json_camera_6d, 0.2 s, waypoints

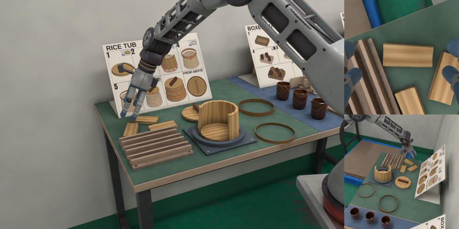R -147 -24 1122, -40 84 37, -5 -42 91, 105, tips 18 -61 147, 18 60 147, -18 60 147, -18 -60 147. Camera 562, -5 -90 -44
{"arm": {"position": [-0.147, -0.024, 1.122], "rotation": [-0.915, -0.343, -0.211, -0.052, -0.419, 0.907], "gripper": 0.105, "thumb": [0.018, -0.061, 0.147], "index": [0.018, 0.060, 0.147], "middle": [-0.018, 0.060, 0.147], "ring": [-0.018, -0.060, 0.147]}}

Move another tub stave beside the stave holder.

{"arm": {"position": [-0.175, 0.004, 1.148], "rotation": [-0.884, -0.428, -0.189, 0.017, -0.432, 0.902], "gripper": 0.105, "thumb": [0.018, -0.061, 0.147], "index": [0.018, 0.060, 0.147], "middle": [-0.018, 0.061, 0.147], "ring": [-0.018, -0.061, 0.147]}}
